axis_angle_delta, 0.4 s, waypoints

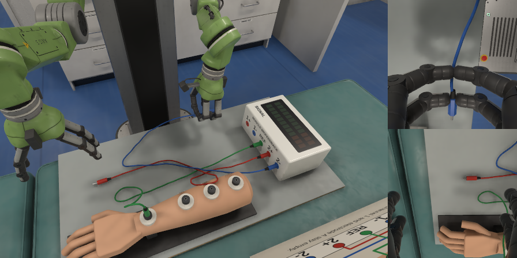R 441 -298 160, 0 0 -100, 0 100 0, 126, tips 18 -74 147, 18 74 147, -18 74 147, -18 -74 147. L 346 79 61, 0 -16 -99, -100 -1 0, 0, tips 18 7 131, 18 -5 131, -18 -9 129, -18 11 129. Base. Camera 827 -140 612, -60 24 -76, 37 93 0

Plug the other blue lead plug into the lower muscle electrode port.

right position: 0.0 0.0 0.0; rotation: 0.96 0.27 -0.10 0.1; ring: 0.0 0.0 0.0
left position: 7.8 -4.3 5.1; rotation: -0.94 -0.07 0.33 26.6; gripper: 0.0; thumb: 0.0 -1.9 -1.6; index: 0.0 2.8 -2.6; middle: 0.0 2.6 -2.1; ring: 0.0 -2.7 -2.0
base: 0.0 0.0 0.0
